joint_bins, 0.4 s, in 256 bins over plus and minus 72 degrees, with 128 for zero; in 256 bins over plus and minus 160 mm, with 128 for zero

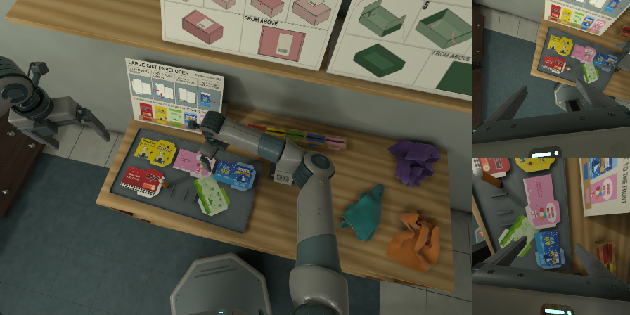R joints 64 25 -72 88 -114 95 11, 642 -121 139, -1 0 -100, 73 -68 -1, 128. L joints 111 41 -95 95 -74 97 -126, 622 247 467, 0 0 -100, 0 -100 0, 128. Torso joints 821. Base. Camera 250 -117 1131, 35 -7 -93, -18 -98 1

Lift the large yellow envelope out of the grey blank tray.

128 128 128 128 128 128 128 255 128 128 128 128 128 128 128 255 128 159 169 149
